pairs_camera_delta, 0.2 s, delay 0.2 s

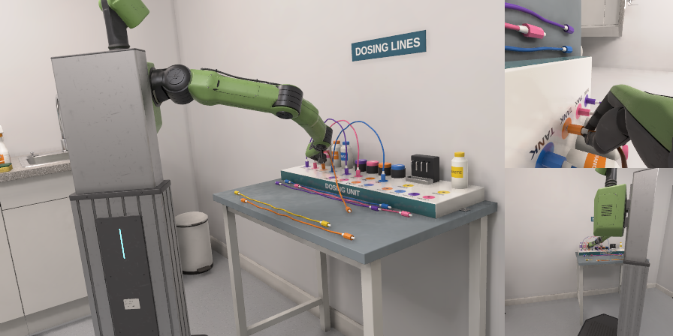R 294 -29 1739, 61 40 68, -73 -7 69, 0, tips 10 45 122, 17 51 125, 6 45 63, -10 43 56. Base. Camera 1220, -9 -98 -19

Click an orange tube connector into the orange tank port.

position x=-2 y=+1 z=+0 rotation rx=-0.8 ry=-2.0 rz=+0.2 grip=+12 thumb thumb_x=+5 thumb_y=-17 thumb_z=+3 index index_x=-2 index_y=+15 index_z=+1 middle middle_x=+0 middle_y=+0 middle_z=+7 ring ring_x=+0 ring_y=-2 ring_z=+9 | base forward=+0 left=+0 turn_left=+0.0
